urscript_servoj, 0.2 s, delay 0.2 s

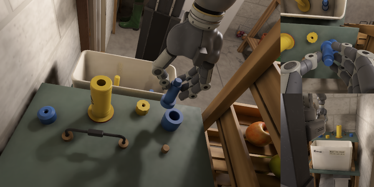R joints -29 40 -18 93 2 58 -118, 629 180 1063, 0 3 -100, -29 96 3, 25, tips 0 -24 175, 30 18 176, 0 25 179, -30 18 176. Torso joints 908. Camera 980 145 1392, -64 -9 -76, -34 92 17
servoj([-0.5127, 0.7011, -0.3067, 1.6154, 0.0351, 1.0091, -2.0630])
rq_move(212)
set_thumb([0.000, -0.024, 0.175])
set_index([0.030, 0.018, 0.176])
set_middle([0.000, 0.025, 0.179])
set_ring([-0.030, 0.018, 0.176])
set_torso([0.908])

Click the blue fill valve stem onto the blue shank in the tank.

servoj([-0.5140, 0.5512, -0.2932, 1.9444, 0.0956, 0.8010, -2.0529])
rq_move(237)
set_thumb([0.000, -0.018, 0.173])
set_middle([0.000, 0.016, 0.176])
